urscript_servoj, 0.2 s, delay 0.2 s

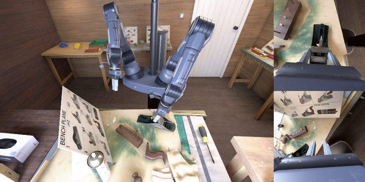R joints -49 13 -29 129 -35 24 80, 399 -108 192, 41 11 -90, -46 -83 -32, 24. L joints 8 31 -2 114 3 32 83, 417 193 74, 4 -34 -94, -99 -10 0, 59. Torso joints 585. Base. Camera 939 345 670, -71 -38 -59, -44 90 -5
servoj([-0.8639, 0.2347, -0.5134, 2.2546, -0.6095, 0.4190, 1.3918]) # right
rq_move(198) # right
servoj([0.1379, 0.5462, -0.0427, 1.9931, 0.0533, 0.5652, 1.4489]) # left
rq_move(119) # left
set_torso([0.585])
set_base([0.000, 0.000, 0.0000])

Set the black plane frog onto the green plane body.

servoj([-0.8649, 0.2357, -0.5136, 2.2538, -0.6103, 0.4207, 1.3930]) # right
servoj([0.1409, 0.5528, -0.0429, 1.9930, 0.0549, 0.5589, 1.4446]) # left
rq_move(142) # left
